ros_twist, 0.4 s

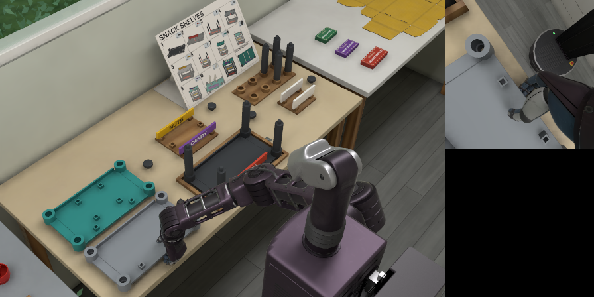R 550 -27 31, 71 12 -69, -65 -24 -72, 33, tips 13 18 104, 17 63 105, 3 64 106, -10 62 102, -23 64 92. Base. Camera -229 547 1405, 49 -51 -71, -72 -70 1

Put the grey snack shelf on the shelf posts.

twist: {linear: {x: 0.000, y: -0.006, z: 0.010}, angular: {x: -0.07, y: -0.33, z: -0.64}}
gripper: {position: 0.030}
thumb: {thumb_x: 0.000, thumb_y: 0.000, thumb_z: 0.000}
index: {index_x: 0.003, index_y: -0.004, index_z: 0.001}
middle: {middle_x: 0.000, middle_y: -0.010, middle_z: -0.003}
ring: {ring_x: 0.000, ring_y: 0.000, ring_z: 0.000}
little: {little_x: 0.000, little_y: 0.000, little_z: 0.000}
cmd_vel: {linear: {x: 0.000, y: 0.000}, angular: {z: 0.000}}
